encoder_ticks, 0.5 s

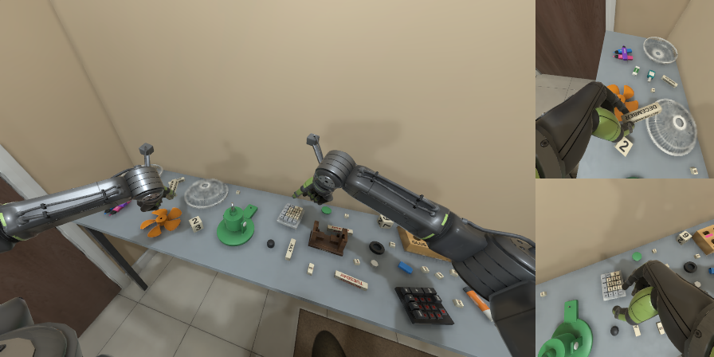R joints 80 14 -73 89 52 -85 125, 564 71 210, 11 60 -79, 74 -58 -34, 22, tips 15 20 125, 15 70 125, 6 43 74, -10 40 66, -21 39 60. L joints 70 88 -74 120 45 -86 162, 446 514 182, 70 -1 -72, 29 -91 29, 6, tips 15 -32 124, 16 -60 125, 7 -45 62, -10 -43 56, -22 -42 51. Torso joints 396. Base. Head 17 36. Camera 106 51 602, 77 23 -59, 30 -95 2
2953,2213,1217,3065,2638,1085,3465,22,15,20,125,15,70,125,6,43,74,-10,40,66,-21,39,60,2844,3045,1201,3416,2555,1070,3895,6,15,-32,124,16,-60,125,7,-45,62,-10,-43,56,-22,-42,51,396,0,0,2048,2247,2459

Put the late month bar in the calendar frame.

2953,2213,1218,3066,2638,1085,3467,20,15,22,125,15,71,125,6,43,75,-10,40,67,-21,38,60,2842,2995,1222,3487,2532,1052,3997,0,16,-42,121,18,-50,122,7,-45,62,-10,-43,56,-21,-41,51,396,0,0,2048,2247,2457
